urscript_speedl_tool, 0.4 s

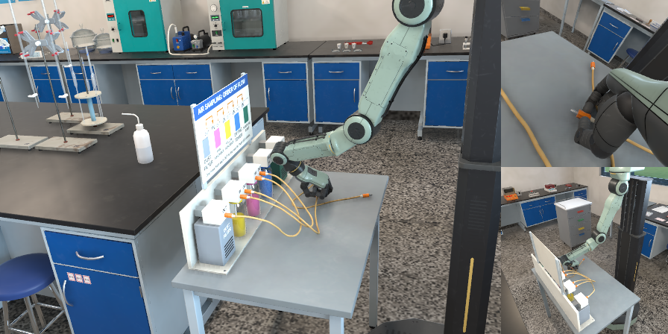R 190 884 1704, 4 98 22, 98 0 -18, 0, tips 22 42 128, 24 68 130, 8 54 77, -13 51 68. Base. Camera 895, -3 39 92, 100 9 0

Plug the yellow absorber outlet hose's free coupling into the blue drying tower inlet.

speedl(in_tool([0.034, 0.001, -0.123, 0.17, 0.01, -0.39]), a=5)
rq_move(255)
set_thumb([0.000, 0.000, 0.000])
set_index([0.000, 0.000, 0.000])
set_middle([0.000, 0.000, 0.000])
set_ring([0.000, 0.000, 0.000])
set_base([0.000, 0.000, 0.000])
